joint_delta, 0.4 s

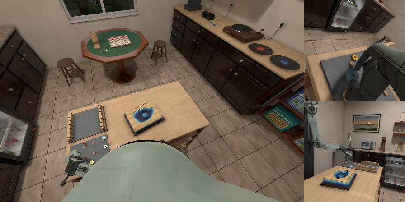R joints -67 5 85 -14 -56 23, 312 486 31, 0 0 -100, 67 74 0, 16, tips 23 31 129, 23 80 131, 8 52 79, -13 49 71. Torso joints 783. Base. Camera 103 -10 954, 59 -9 -80, -15 -99 0

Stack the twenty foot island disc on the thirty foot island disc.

R603434607540470423485t500502499i501495498m500501499r500501499 B500500500
